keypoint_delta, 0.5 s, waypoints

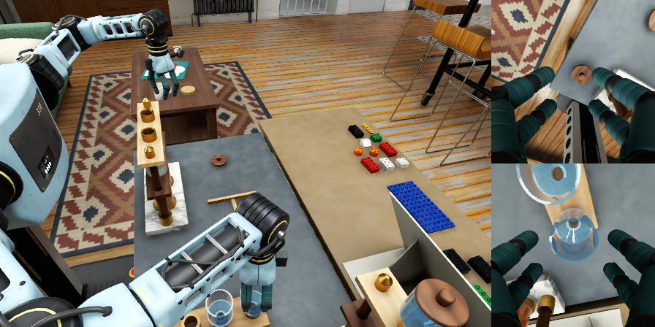R 31 597 291, 0 100 0, 1 0 100, 64, tips 18 -40 131, 19 40 131, -19 40 131, -19 -40 131. L -264 501 926, 0 100 0, 70 0 -72, 33, tips 18 25 131, 19 -25 131, -19 -25 131, -19 24 131. Base. Camera 731, 1 67 75, 100 -2 0

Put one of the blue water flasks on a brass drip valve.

R499526502501498493501501502t500500500m500500500r500500500 L500500500t500500500i500500500m500500500r500500500 B500500500
